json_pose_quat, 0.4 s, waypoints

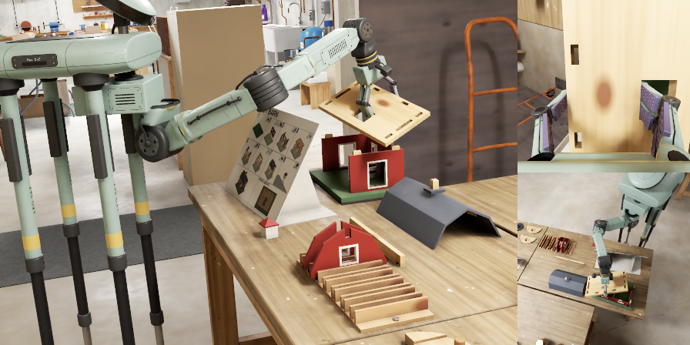R 860 199 260, 27 25 -93, -76 -53 -36, 99. Base. Camera 726 -1805 614, -12 96 -26, 99 11 -7
{"arm": {"position": [0.860, 0.199, 0.260], "rotation": [0.176, -0.873, 0.450, -0.065], "gripper": 0.099}, "base": [0.000, 0.000, 0.000]}

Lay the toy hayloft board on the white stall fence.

{"arm": {"position": [0.836, 0.245, 0.195], "rotation": [-0.034, -0.821, 0.562, -0.096], "gripper": 0.090}}
